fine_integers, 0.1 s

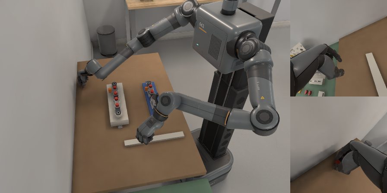R 706 -470 18, 25 2 -97, 16 -99 2, 13, tips 17 32 123, 25 61 125, 6 61 124, -13 40 66. L 560 200 155, 0 0 -100, -99 -17 0, 13, tips 16 -26 123, 25 -67 125, 6 -44 75, -13 -40 66. Base. Camera 821 764 1012, -30 -66 -69, -90 43 -2
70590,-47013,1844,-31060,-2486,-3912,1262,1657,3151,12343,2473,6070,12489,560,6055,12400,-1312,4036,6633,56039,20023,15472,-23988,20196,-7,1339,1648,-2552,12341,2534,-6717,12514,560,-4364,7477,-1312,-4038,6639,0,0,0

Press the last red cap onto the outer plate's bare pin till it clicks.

70594,-46998,1735,-31049,-2481,-3906,0,1957,5751,11243,2373,4670,11889,560,4952,11888,-1311,4034,6369,56068,20012,15463,-23991,20198,-2,1347,1644,-2621,12368,2516,-6649,12529,560,-4348,7478,-1329,-4036,6650,11,0,2
